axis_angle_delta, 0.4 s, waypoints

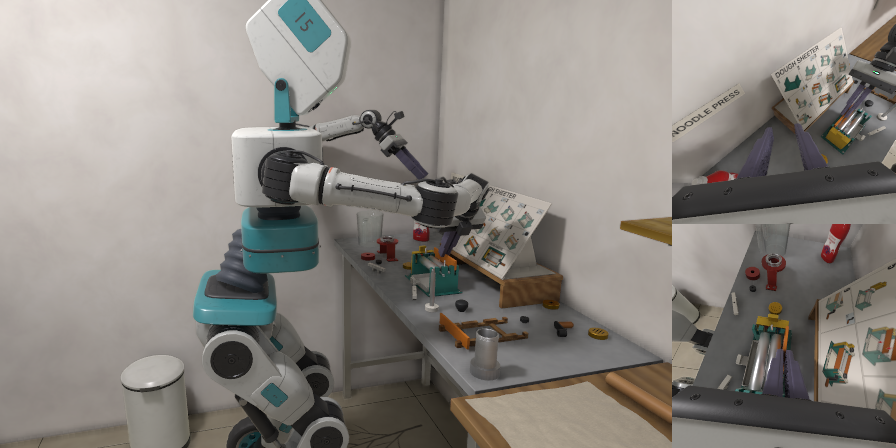R 523 53 104, -5 56 -83, 100 10 1, 4. L 533 313 293, 60 -37 -71, -52 -85 0, 40. Base. Camera 0 -1262 536, 15 96 -24, 99 -15 -1

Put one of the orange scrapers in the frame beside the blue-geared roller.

right position: 0.0 0.0 -1.1; gripper: 0.0
left position: 0.0 -0.1 0.0
base: 0.0 0.0 0.0
